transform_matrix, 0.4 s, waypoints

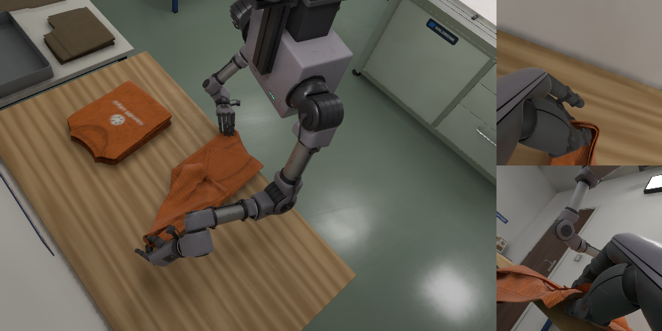R 62 -152 15, 24 83 -50, 14 48 87, 0, tips 15 36 126, 21 50 125, 5 52 127, -11 48 122, -28 48 109. L 553 224 133, 14 -82 -55, -78 -44 46, 13, tips 17 -45 123, 25 -94 128, 5 -51 127, -13 -69 122, -37 -90 109. Base. Camera 647 695 1362, -36 -42 -84, -88 44 16
right matrix: -0.960 0.138 0.244 0.062 0.280 0.477 0.833 -0.152 -0.001 0.868 -0.497 0.015; gripper: 0.000; thumb: 0.015 0.036 0.126; index: 0.021 0.050 0.125; middle: 0.005 0.052 0.127; ring: -0.011 0.048 0.122; little: -0.028 0.048 0.109
left matrix: 0.615 -0.776 0.140 0.553 -0.363 -0.436 -0.824 0.224 0.700 0.456 -0.549 0.133; gripper: 0.013; thumb: 0.017 -0.045 0.123; index: 0.025 -0.094 0.128; middle: 0.005 -0.051 0.127; ring: -0.013 -0.069 0.122; little: -0.037 -0.090 0.109
base: 0.000 0.000 0.000

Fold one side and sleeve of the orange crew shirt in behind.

right matrix: -0.960 0.139 0.242 0.062 0.280 0.478 0.833 -0.152 0.000 0.867 -0.498 0.015; thumb: 0.019 0.071 0.110; index: 0.020 0.031 0.117; middle: 0.005 0.040 0.120; ring: -0.010 0.048 0.122
left matrix: 0.779 -0.625 0.043 0.575 -0.332 -0.470 -0.818 0.217 0.531 0.623 -0.574 0.096; gripper: 0.000; thumb: 0.016 -0.052 0.120; index: 0.025 -0.096 0.127; middle: 0.005 -0.043 0.123
